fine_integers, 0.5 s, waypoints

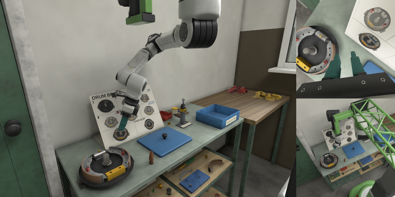R 599 190 947, 25 27 -93, 73 -68 0, 29. Base. Camera -78 554 1313, 76 -59 -29, -62 -78 -3
59906,19045,94722,-26983,-11782,-5132,2935,0,0,0

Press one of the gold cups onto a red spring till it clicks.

63835,3405,95016,-30038,-4198,-5845,2935,3,-3,-1
